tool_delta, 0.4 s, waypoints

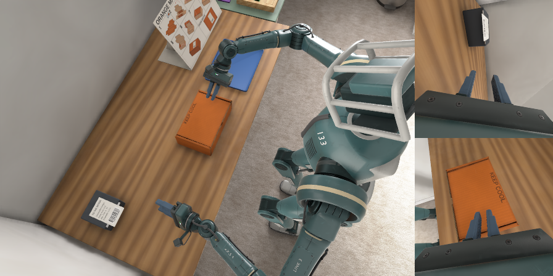R -45 1041 651, -36 77 -52, -87 -6 50, 13. L -237 1073 197, -87 21 45, -5 -94 35, 37. Base. Camera 1171, -5 91 40, 100 6 0

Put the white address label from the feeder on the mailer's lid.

R502527502502481506487 L580475570491510472491 B500500500
